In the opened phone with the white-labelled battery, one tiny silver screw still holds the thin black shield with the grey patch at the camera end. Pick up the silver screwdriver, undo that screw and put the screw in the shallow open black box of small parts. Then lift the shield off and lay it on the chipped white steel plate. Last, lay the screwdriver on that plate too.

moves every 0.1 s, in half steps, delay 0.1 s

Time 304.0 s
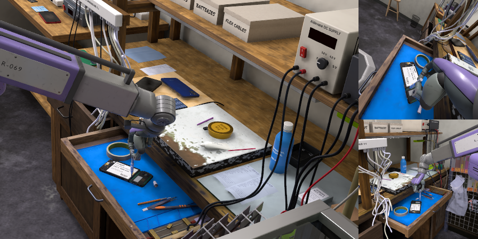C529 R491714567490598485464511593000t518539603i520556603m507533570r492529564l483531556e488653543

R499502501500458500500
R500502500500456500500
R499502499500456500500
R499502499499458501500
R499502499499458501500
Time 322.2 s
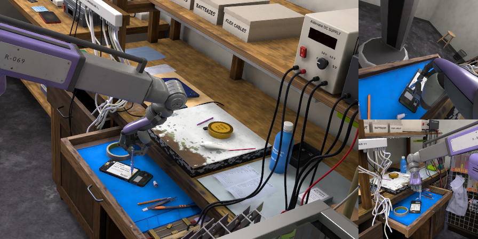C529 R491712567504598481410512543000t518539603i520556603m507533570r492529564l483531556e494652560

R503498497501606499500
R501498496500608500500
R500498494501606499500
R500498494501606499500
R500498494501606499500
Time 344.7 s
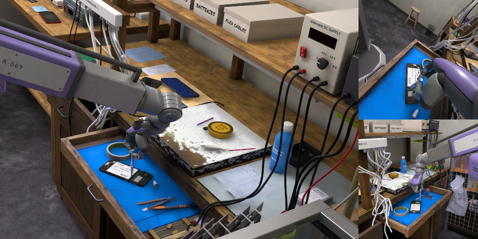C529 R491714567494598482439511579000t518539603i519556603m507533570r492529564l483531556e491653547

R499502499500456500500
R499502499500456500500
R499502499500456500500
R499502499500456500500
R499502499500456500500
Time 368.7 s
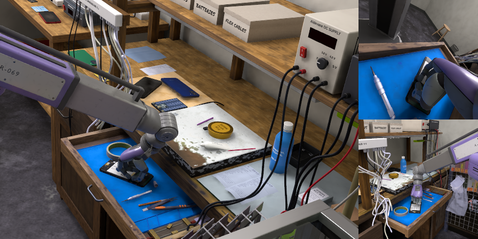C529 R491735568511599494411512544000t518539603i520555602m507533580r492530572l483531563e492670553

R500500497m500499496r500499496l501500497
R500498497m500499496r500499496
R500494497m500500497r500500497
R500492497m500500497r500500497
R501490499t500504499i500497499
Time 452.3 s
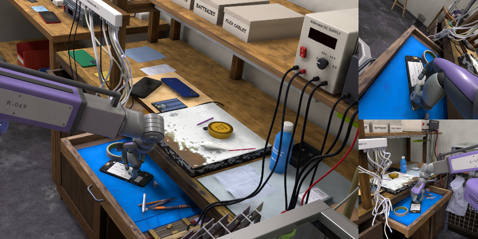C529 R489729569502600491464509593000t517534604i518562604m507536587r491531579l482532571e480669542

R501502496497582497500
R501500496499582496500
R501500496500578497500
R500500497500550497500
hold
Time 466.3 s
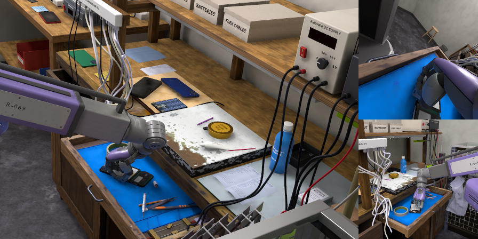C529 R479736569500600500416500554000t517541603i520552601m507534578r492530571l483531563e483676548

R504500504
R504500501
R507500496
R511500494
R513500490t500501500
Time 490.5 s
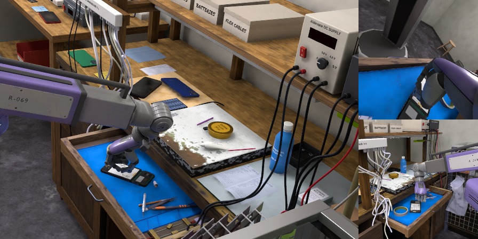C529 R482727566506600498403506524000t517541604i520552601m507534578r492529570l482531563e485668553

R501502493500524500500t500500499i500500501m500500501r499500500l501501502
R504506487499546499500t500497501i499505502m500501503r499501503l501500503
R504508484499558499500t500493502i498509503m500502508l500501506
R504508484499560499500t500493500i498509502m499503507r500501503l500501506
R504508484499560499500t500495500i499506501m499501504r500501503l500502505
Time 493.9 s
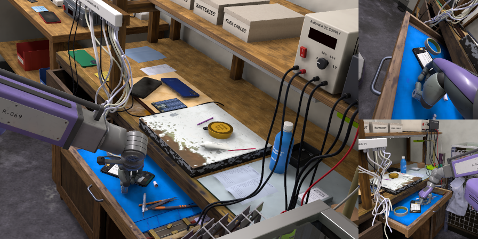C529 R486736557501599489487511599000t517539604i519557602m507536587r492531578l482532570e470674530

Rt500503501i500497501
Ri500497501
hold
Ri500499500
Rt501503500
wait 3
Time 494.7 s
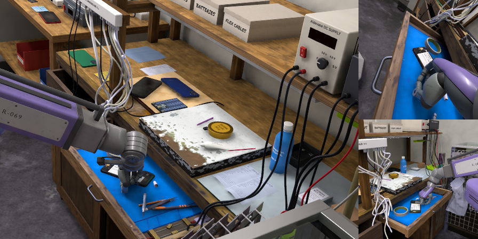C529 R486737557501599489488511599000t517541603i520553602m507536587r492531578l482532570e470674529

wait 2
Rt501500500i500499500
Rt501502498i501497498m500499496r500499496l501499497
Rt501502499m500498496l502499496
Rm500498496r500499496
Rt501503500m500498496r500499496l502500496
Rm500498496r500499496l501499496
Rm500499496r500499496
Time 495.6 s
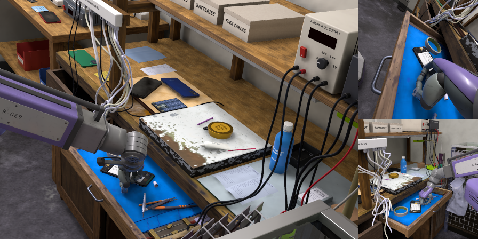C529 R486737557501599489487511599000t517541602i521552601m507534581r492530573l483531565e470674529

Rm500499496r500499496l501500496
R500498500m500499496r500499496
R500494500m500499496r500499496
R500490500i500498499m500500497r500500496l500500499
R499486499m500500497
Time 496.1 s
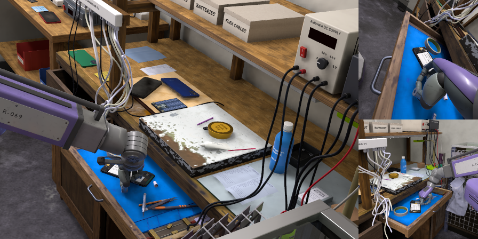C529 R486736557501599489487511599000t518541603i521552601m507532575r492529568l484531560e470673530

R499484499i500497499
R499486499m500500499r500500497
hold
Rt501503498
Rt500503499r499501498
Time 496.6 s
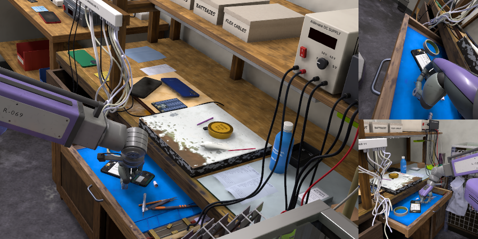C529 R486734557501599489487511599000t518541603i520552602m507532573r492529566l483531559e470671530

Rt500502499i500499499m500501502r499501500l501500502
Rm500501503r499501502l501500503
Rt500501499m500501504r500500502l501500504
Rr500500502
Rm500500502l500501503
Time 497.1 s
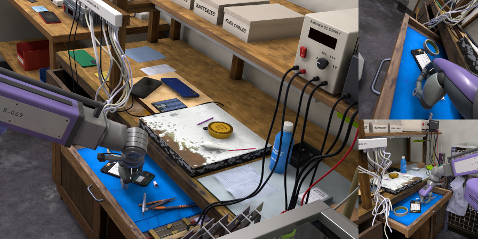C529 R486734557501599489487511599000t517541603i520552602m507533576r492529569l483531561e470671530

hold
Rm500500501
Rl501500501
Rt501502499
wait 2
R496498499500520500500t500502500m500501501r499500500l501500501
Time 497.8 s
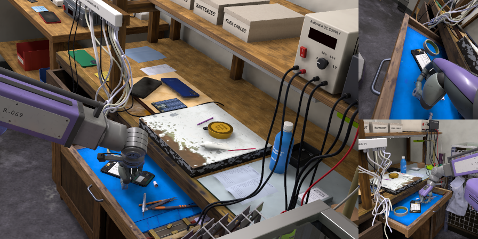C529 R486734557501599489487511599000t517541603i520552602m507533578r492530570l483531563e470671530

R494500500500540500500t500499500i499502501m500501503r500500502l500500502
R493500499500550500500t500495501i499507502m499503505r500500505l500500505
R494500500500548500500t500493501i498509503m499503505r500500505l500500505
R496504499500534500500m500501503r500501503l500500504
R497508500t500497500m500501502r499501502l500501502
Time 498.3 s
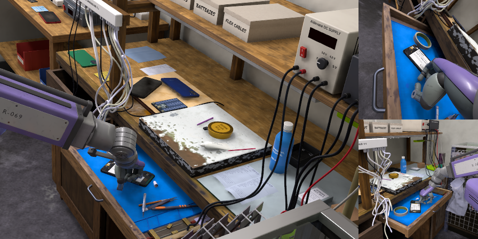C529 R485734557497599489521511597000t517536604i519559604m506536583r492530576l482531567e463671529

R499508499501504499500i500502500m500500502r499501502l500501502
hold
Rm500500502r500501501l500501502
hold
Rm500500502
R499500499
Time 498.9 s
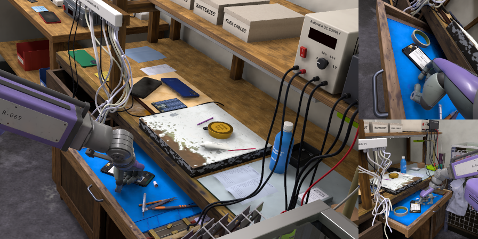C529 R485735557497599490524511596000t517534604i519562605m506536586r491532578l482532570e461672528

R499504499
R500506497
R500508497
R500508497
Ri499501502
hold
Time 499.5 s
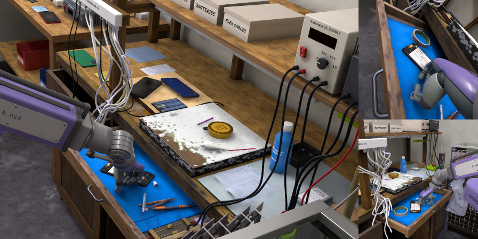C529 R485736558497599490525510596000t517534604i519561602m506536587r491532578l482532570e461673528

Ri499502503
R500506497i499502504
Rt500502500i499501503
Rt500505500i500497501
Ri500497501
Rt500504500
Ri500497501
Rt500502500i500497501
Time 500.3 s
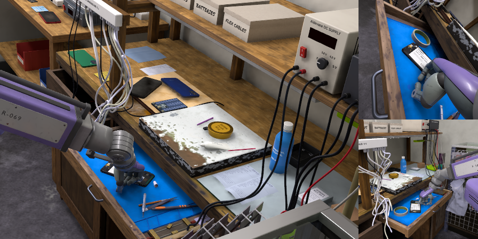C529 R485736558497599490525510596000t517539604i519558602m506536587r491532578l482532570e461673529

Rt500502500i500497501
Rt500502500i500497500
Rt500502500
Ri500498500
Rt500502501
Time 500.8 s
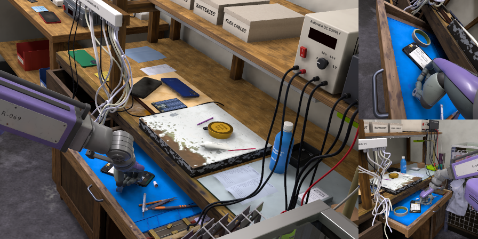C529 R485737557497599490524510596000t517541603i520554602m506536587r491532578l482532570e461673528

hold
Rt500502501
hold
Rt500502501
hold
Rt500498500i500499500
Rt500499500m500499498r500499497l501500499
Rm500499496r500499496l501500498
Rm500499496r500499496l501500497
Rm500499497r500499496
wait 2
R500502497
R500500497
R499496499
R499494499
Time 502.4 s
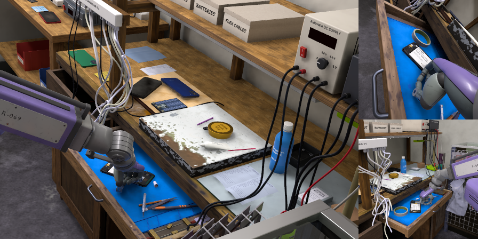C529 R485737557497599490524510596000t517540603i520553602m507535582r491530574l482532566e461673528

R500490497t500501500m500500499l501500500
R500486497i500499499
R499484499r500500498
R499484499
hold
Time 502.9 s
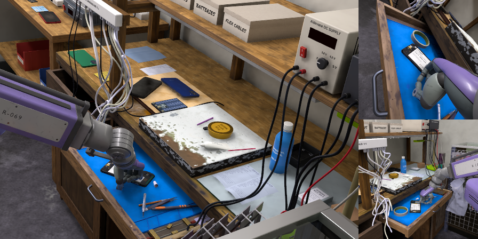C529 R485734557497599490524510596000t517540604i520553602m507535582r491530574l482532566e461671528

R500494500
R500498500
hold
hold
R500480497
R504462499
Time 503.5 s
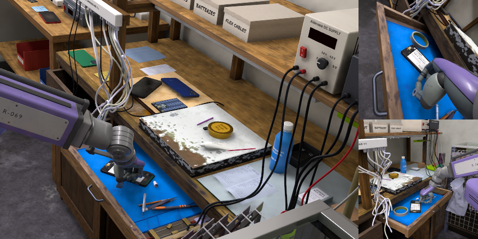C529 R485733557497599490524511596000t517540604i520553602m507535582r492530573l482531566e461670528

R513452499500504500500
R521456499501506501500
R517470497
R507488499
hold
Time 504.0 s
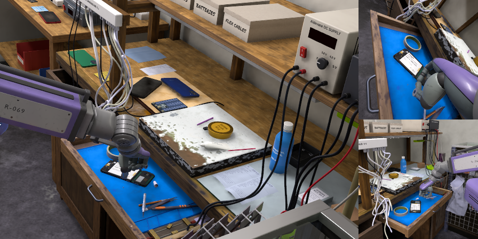C529 R488724557496599490527510596000t517540604i520553602m507535582r492530573l482531566e463662528

hold
hold
R497504500499468501500
R496510501497434503500t501499500i500502501m500500501r500500501l500500502
R496514501497416503500t500495502i499506502m500501503r500500502
R494514503497414503500t500494500i499508502r500501503
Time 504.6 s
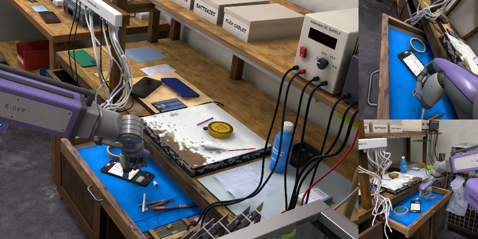C529 R488725557498599489506511599000t517540604i520553602m507535582r492530574l482531566e468663529

R493512501497414503500t500494500i499507501m500501503r500501503l500501502
R493512501496414504500i499504501m500501503l500501502
R493512501496414504500l500501503
R494512503496414504500
R494512500496414504500
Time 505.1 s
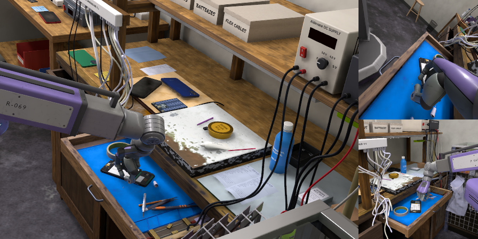C529 R486728558505599487438514577001t518533604i518562604m507536586r492531578l482532569e481667538

R494514500496416504500
R494516500496428504500
R496518501497444503500
R497520500499468501500
R499520499
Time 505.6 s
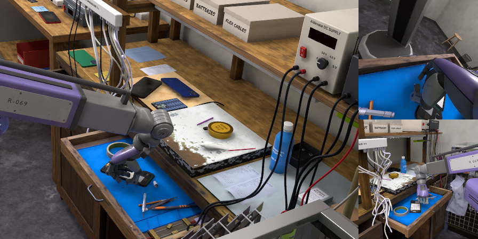C529 R485732559511599489403513523001t518533604i518562605m507536587r492532578l482532570e486671552

R499512499
R500504500500500500500
hold
R499498499
hold
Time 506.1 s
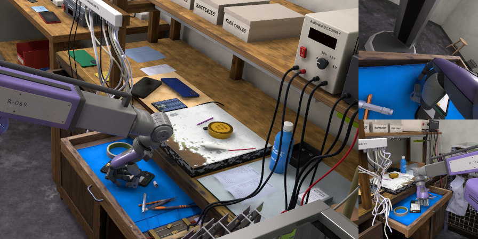C529 R485735559511599489402513517001t518533604i518562605m507536587r492532578l482532570e486674553

R499500499
R499504501
R499506501
R499510501
R500510500
Ri500503502
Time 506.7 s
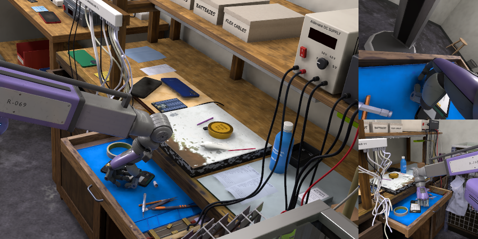C529 R485736559511599489402512517000t518533604i519560602m507536587r492532578l482532570e486675553

Ri499504503
Ri499504504
Ri499505504
Rt500502500i499502503
Rt500505500i500498502
hold
Rt500505500i500498502
Ri500497501
Ri500497501
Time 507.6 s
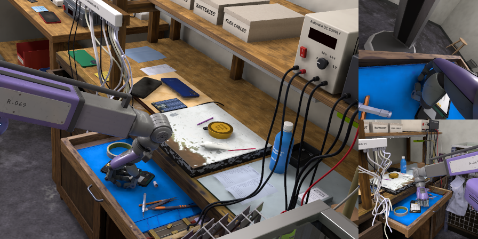C529 R485737559511599489402512518000t518537604i519558602m507536587r492532578l482532570e486675554

Rt500503500i500497500
Ri500497500
Rt500503501
hold
hold
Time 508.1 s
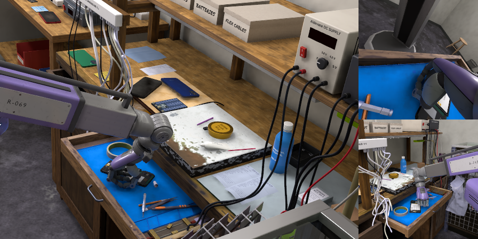C529 R485737559511599489402513518000t518540603i520553602m507536587r492532578l482532570e486675553

Rt500503501
hold
hold
hold
Rt500499500i500499499
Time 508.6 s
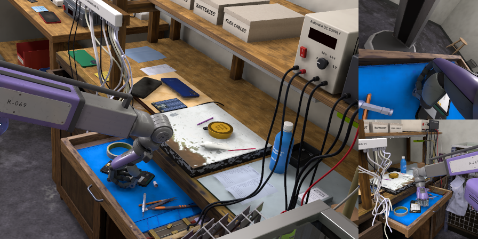C529 R486737559511599489402513518000t518541603i520553602m507536587r492532578l482532570e486675553

Rt500502499i500497498m500499496r500499496l501499498
Rm500498496l501499496
Rm500498496r500499496l502499496
R499498499i500497499m500498496r500499496l502499496
R497494500t500503500m500498496r500499496l501499496
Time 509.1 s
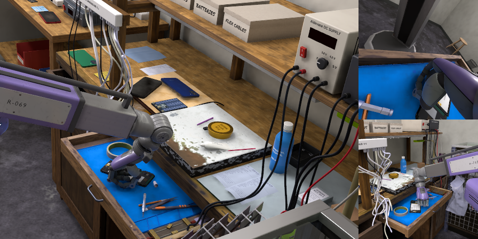C529 R486737559511599489402513518000t518540602i520552601m507535583r492531575l483531567e486675553

R497488500m500499496r500499496l501499496
R499482499t501504499i501497498m500499496r500499496
R500480497m500499496r500499496l501500498
R500480497m500499496r500499496
R500480500i500497498m500500496r500499496l500501499
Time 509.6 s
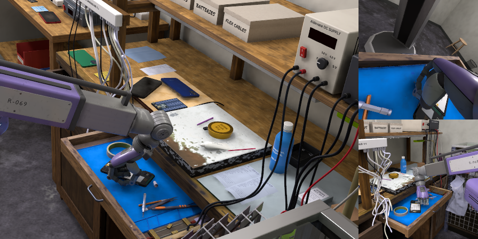C529 R485734559511599489402513517000t518541603i520552602m507533577r492529570l484530561e486673553

R500480500l500501499
R499486499m500500498r500500497
Rt500501499i500499499m500500501r499501498l500500501
R499498499m500500503r499501500l500500503
Rr500501501
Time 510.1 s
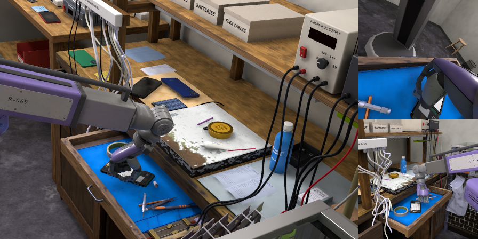C529 R485730559511599489402513518000t518540603i520552602m507533574r492529567l483531560e486670553

Rm500501503r500501501l501501504
R499500499499518499500t500501500i500500499m500501503r500500501l501500502
R500500497499548499500t500497501i500504501m500501503r499500503l500501504
R500502494497574497500t500494501i499509502m500501503r499501507l499501505
R500502494497582497500t500493502i498509502m500501503r499502507l499501505
R499500496497584497500t500495501i499506502m499503508r500501504l500501504
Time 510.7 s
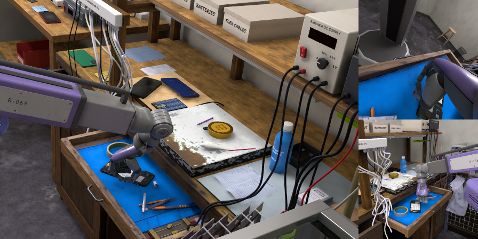C529 R485731558508599485411514544000t517538604i520556603m507534579r491530573l482531564e485670548

R501500496499584496500t500498500m499502507r500501503l500501505
R500502494499584496500
R500502494499584496500r500500501l500500502
R500502494497584497500
R500500494497584497500
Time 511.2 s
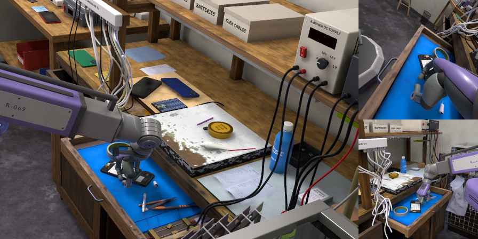C529 R485732558498598480464518592000t518534604i519562605m506536587r491532579l482532570e477669536

R499502493499580496500l501500501
R497506494499572496500
R499510496499554496500
R500516497
R499514499
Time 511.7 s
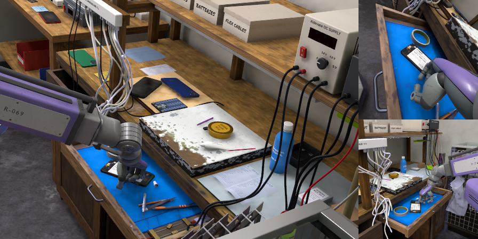C529 R485733557487598483527519594000t518534604i519562605m506536587r491531579l482532570e465669531

R499508499500500500500
hold
hold
R499502499
R500506497
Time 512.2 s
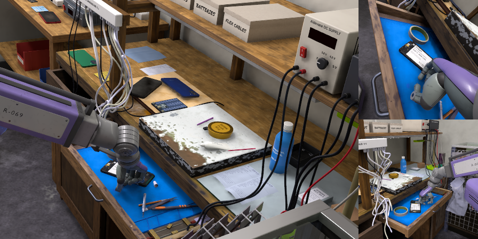C529 R485735556487598484530520593000t518534604i519562605m506536587r491531579l482532570e465671531

R500512497
R500516497
hold
Ri499503503
Ri498504505
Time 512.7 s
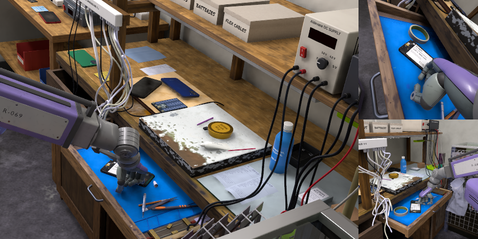C529 R485737557487598484530519593000t518534604i519559601m506536587r491531579l482532570e465672531

hold
Ri498505506
hold
Ri498506507
Rt500503500i499501504
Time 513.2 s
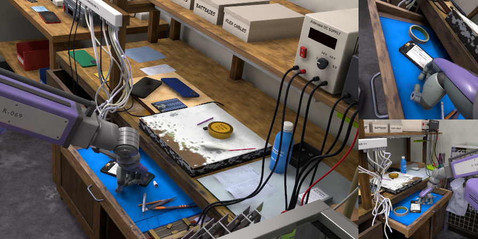C529 R485736557487598484530519593000t517534604i519560602m506536587r491531579l482532570e465672531

Rt500505500i500498502
Rt500505500i500497502
Rt500504500i500497502
Ri500497501
Ri500497501
Rt500503501
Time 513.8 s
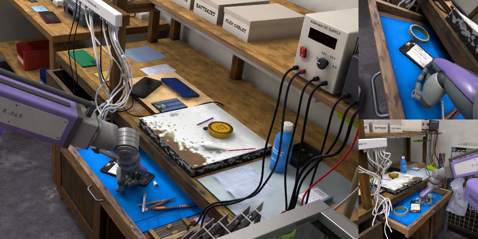C529 R485737556487598484530519593000t518538603i520555602m506536587r491531579l482532570e465672531

hold
Rt500503501
Rt500503501
hold
Rt500500501i500499499r500500499
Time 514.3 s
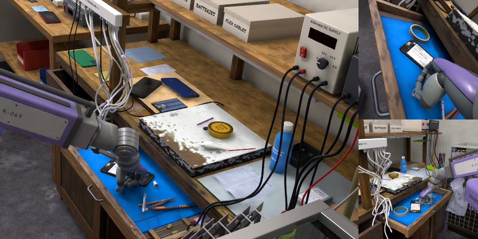C529 R485737556487598484530519593000t518540603i520553602m506536587r491531579l482532570e465672531

Rt501502499i501497498m500499496r500499496l501500497
Rm500498496l501499496
Rt500503500m500498496r500499496l502499496
Rm501498496r500499496l501499496
Rm501498496r500499496l501499496
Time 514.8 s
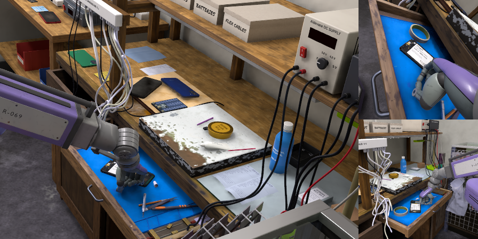C529 R485737556487598484530519593000t518540602i521552601m506534583r491530576l483531567e465672531

R500506500m501499496r500499496l501499496
Rm500499496r500499496l501500497
Rm500499496r500499496
R500504500
R500500500m500500497r500499496l500501499
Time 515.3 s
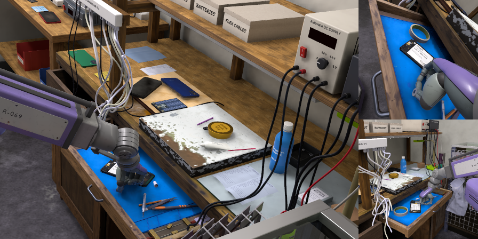C529 R485737556487598484530519593000t518540602i521552601m507532577r492529570l484530561e465672531

R501496501
R501494501
R500490500t501503499i500497499m500501498r500500497
R500484500l501500500
R500480500r500501498
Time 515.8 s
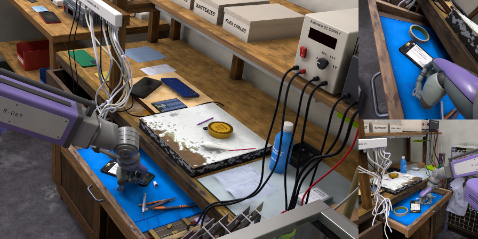C529 R485736557487598484530520593000t517541603i521551601m507532574r492528568l483531559e465671531

R499480499t500503498r500501498
R499480499
R499478499r500501498
R499482499r500500497
hold
